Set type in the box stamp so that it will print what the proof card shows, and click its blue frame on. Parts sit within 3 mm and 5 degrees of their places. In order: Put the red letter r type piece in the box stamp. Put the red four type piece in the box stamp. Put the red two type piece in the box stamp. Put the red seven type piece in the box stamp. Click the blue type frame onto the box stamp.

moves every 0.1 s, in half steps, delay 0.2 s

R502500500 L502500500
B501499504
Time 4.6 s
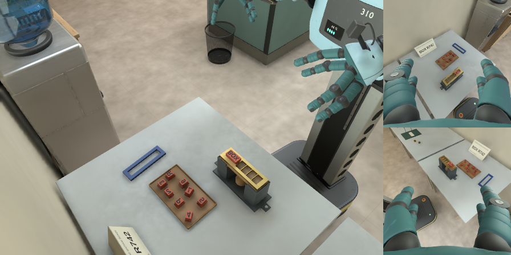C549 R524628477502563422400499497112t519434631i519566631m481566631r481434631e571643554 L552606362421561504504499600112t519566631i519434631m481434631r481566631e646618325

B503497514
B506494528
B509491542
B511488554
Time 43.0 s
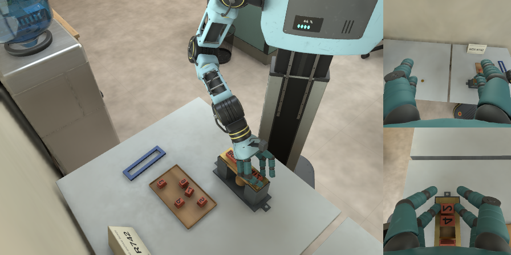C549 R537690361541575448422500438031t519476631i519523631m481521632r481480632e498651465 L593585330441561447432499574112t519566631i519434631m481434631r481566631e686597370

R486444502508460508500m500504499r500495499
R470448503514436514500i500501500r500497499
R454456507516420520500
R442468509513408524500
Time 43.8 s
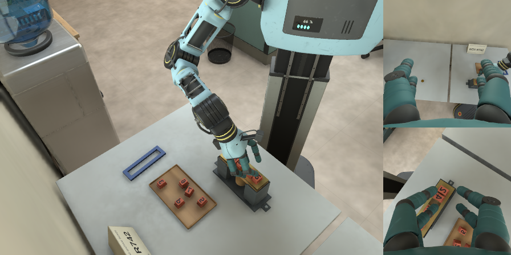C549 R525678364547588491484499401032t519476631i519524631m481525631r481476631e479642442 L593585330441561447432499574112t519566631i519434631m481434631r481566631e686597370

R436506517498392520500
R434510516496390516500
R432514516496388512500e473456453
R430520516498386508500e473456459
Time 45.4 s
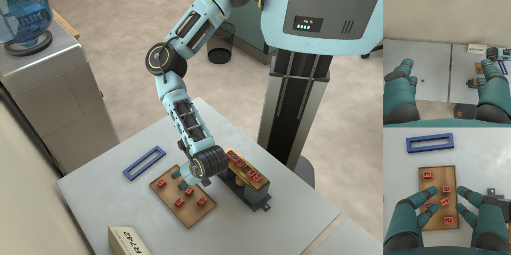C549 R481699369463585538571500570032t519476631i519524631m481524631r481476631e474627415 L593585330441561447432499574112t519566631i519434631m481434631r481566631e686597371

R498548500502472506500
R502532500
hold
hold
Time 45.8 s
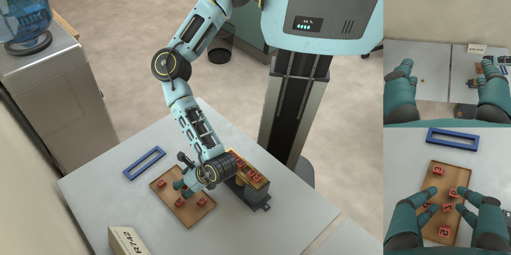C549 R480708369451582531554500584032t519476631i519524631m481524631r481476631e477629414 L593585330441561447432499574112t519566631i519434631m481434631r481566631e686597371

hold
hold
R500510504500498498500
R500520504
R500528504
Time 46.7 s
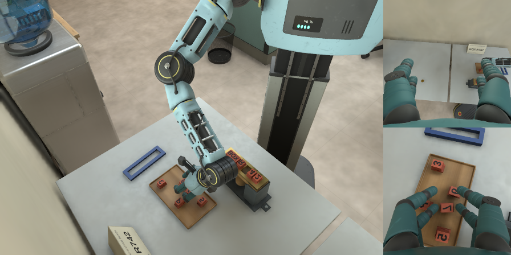C549 R480713369452582531553500585032t519476631i519524631m481524631r481476631e479631413 L593585330441561447432499574112t519566631i519434631m481434631r481566631e686597371

hold
hold
Rm500496501r500504501
hold
Rm500495500r500504500
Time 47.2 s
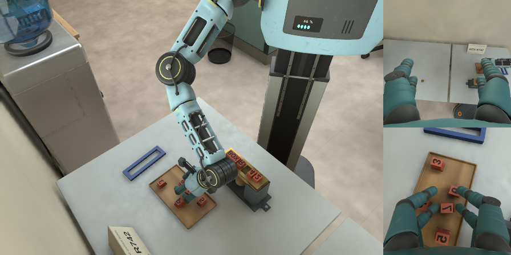C549 R480714369452582530553500585032t519476631i519524631m481524631r481476631e479631413 L593585330441561447432499574112t519566631i519434631m481434631r481566631e686597371

Rm500494499r500505500
Rr500505499
Rm500496499r500505499
Rm500494499r500506499
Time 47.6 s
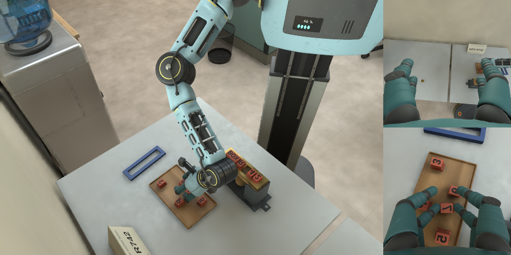C549 R480714369452582530553500585032t519476631i519524631m481518632r481480632e479631414 L593585330441561447432499574112t519566631i519434631m481434631r481566631e686597371

hold
Rm500493498r500506499
Rm500492498r500507499
Rr500508498
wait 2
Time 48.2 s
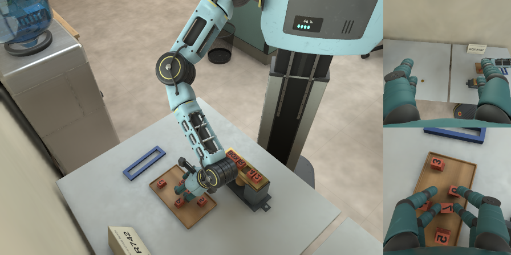C549 R480714369452582530553500585032t519476631i519524631m481518632r481481632e479631414 L593585330441561447432499574112t519566631i519434631m481434631r481566631e686597371

R500482502
R500466502
R500450502498508498500
R502444504496522496500
R508440506492546490500
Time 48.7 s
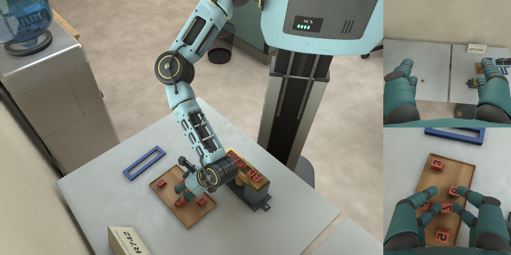C549 R480710369452582530553500585032t519476631i519524631m481518632r481481632e477630414 L593585330441561447432499574112t519566631i519434631m481434631r481566631e686597371

R516436510488568486500
R526436513482586484500
R534440513480596486500
R540448513478602490500e475492533
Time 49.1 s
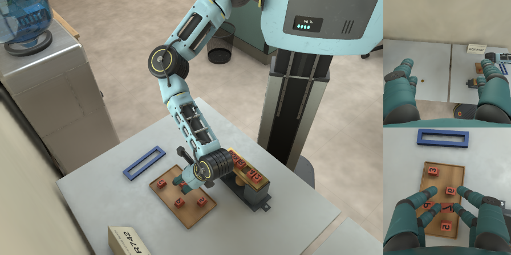C549 R482700370466587537574501567032t519476631i519524631m481518632r481481632e472627418 L593585330441561447432499574112t519566631i519434631m481434631r481566631e686597371

R544452513480606492500
R550458511480610496500
R556460509482612498500
R560464505486614500500
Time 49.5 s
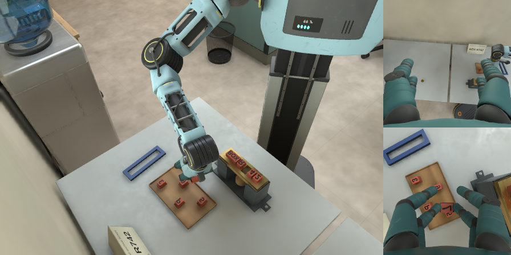C549 R489692372494593536599501515032t519476631i519524631m481517632r481481632e468626424 L593585330441561447432499574112t519566631i519434631m481434631r481566631e686597371

R560466503490616500500
R560470501496616500500
R562472499500618498500
R562474497502618494500
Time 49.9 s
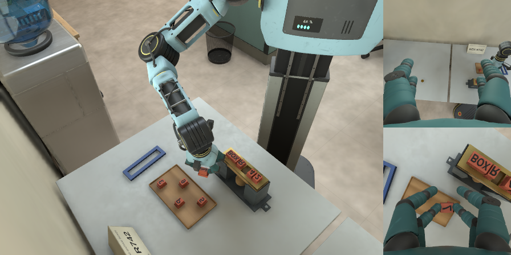C549 R500686372514596525587500451032t519476631i519524631m481517632r481481632e466627432 L593585330441561447432499574112t519566631i519434631m481434631r481566631e686597371

R560474495504616490500
R556478495504614486500
R556480495502612482500
R556482495501610478500
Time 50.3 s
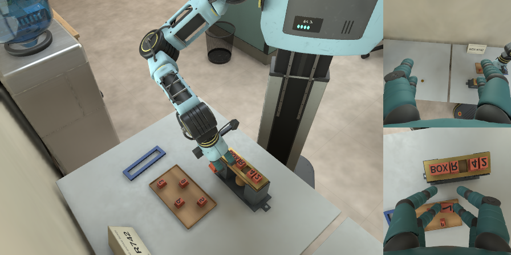C549 R510681371529595511537499407032t519476631i519524631m481517632r481481632e466629438 L593585330441561447432499574112t519566631i519434631m481434631r481566631e686597370

R556484497497608476500
R556490499493604474500
R558496501489600474500
R556508503487590478500
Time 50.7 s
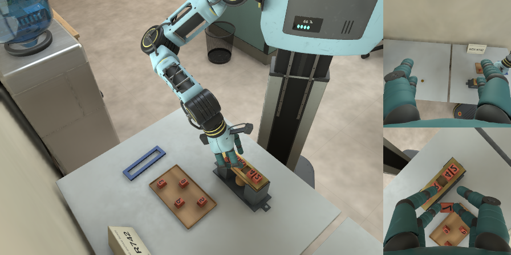C549 R520678370540591488473499404032t519476631i519524631m481517632r481481632e466630448 L593585330441561447432499574112t519566631i519434631m481434631r481566631e686597370

R550518505486578482500
R536528505488558486500
R520536504490540492500
R508540502
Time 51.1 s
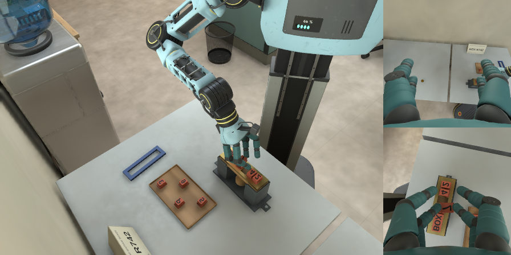C549 R528680369538584462429499429032t519476631i519524631m481517632r481481632e471634458 L593585330441561447432499574112t519566631i519434631m481434631r481566631e686597370

R502538502
R502526502
hold
hold
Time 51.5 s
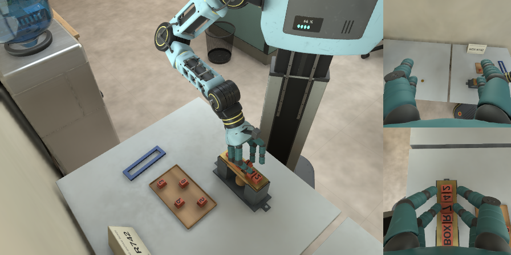C549 R530686369534582455421499439032t519476631i519524631m481517632r481481632e474636461 L593585330441561447432499574112t519566631i519434631m481434631r481566631e685597370

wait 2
R500500502
R500502502
R500506502
R500508502
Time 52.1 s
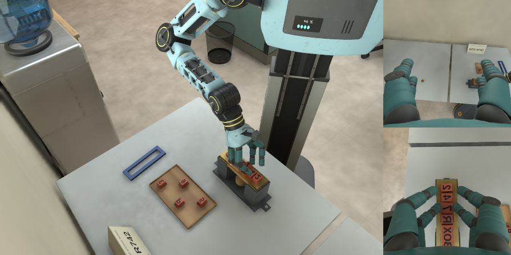C549 R530687369534582455421499439032t519476631i519524631m481517632r481481632e475637462 L593585330441561447432499574112t519566631i519434631m481434631r481566631e686597370

R500510502
R500510502
R500510502
R500510502
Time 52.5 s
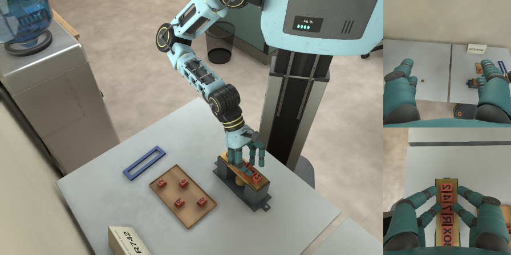C549 R530689369534582455421499439032t519476631i519524631m481517632r481481632e475637462 L593585330441561447432499574112t519566631i519434631m481434631r481566631e686597370

R500510502
R500508500
hold
R500504500
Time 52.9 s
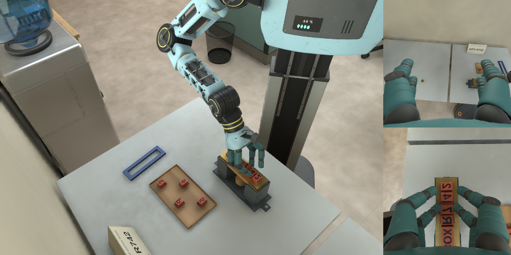C549 R530690370534582455421499439032t519476631i519524631m481517632r481482632e475637462 L593585330441561447432499574112t519566631i519434631m481434631r481566631e685597370

hold
hold
hold
R502500500504500502500
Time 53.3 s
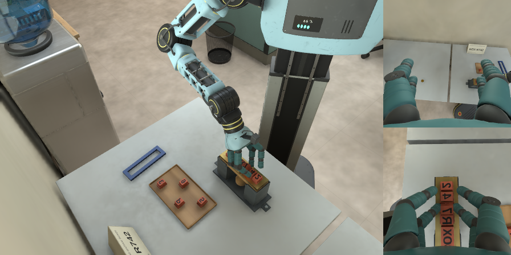C549 R530690370534582455421499439032t519476631i519524631m481517632r481482632e475637462 L593585330441561447432499574112t519566631i519434631m481434631r481566631e685597370

R502498498510500508500
R504496496516498512500
R506494494522498516500
R506494494524498519500
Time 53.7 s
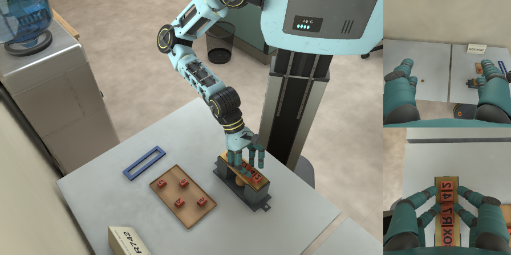C549 R530690370532585457421499439032t519476631i519524631m481517632r481482632e476639459 L593585330441561447432499574112t519566631i519434631m481434631r481566631e685597370

R506492494524500519500
R504492496522500516500
R504494498518500514500
hold
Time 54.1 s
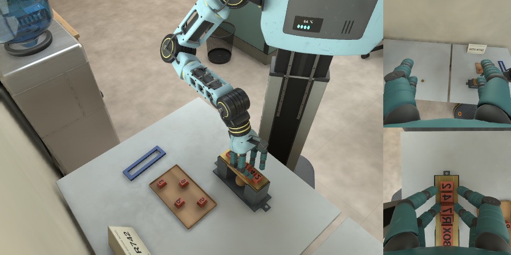C549 R531690368522593471422499438032t519476631i519524631m481518632r481482632e480643450 L593585330441561447432499574112t519566631i519434631m481434631r481566631e685597370

R502498500506498504500
hold
R500498502
hold
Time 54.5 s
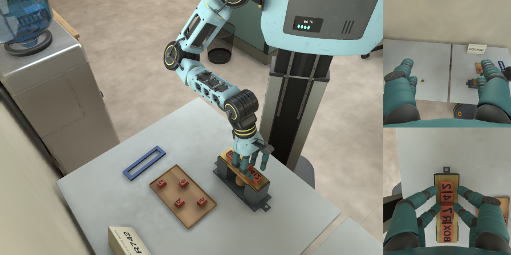C549 R531689368519595476422499438032t519476631i519524631m481518632r481482632e481644446 L593585330441561447432499574112t519566631i519434631m481434631r481566631e686597370

hold
R500500502500502500500
hold
hold
R500502502
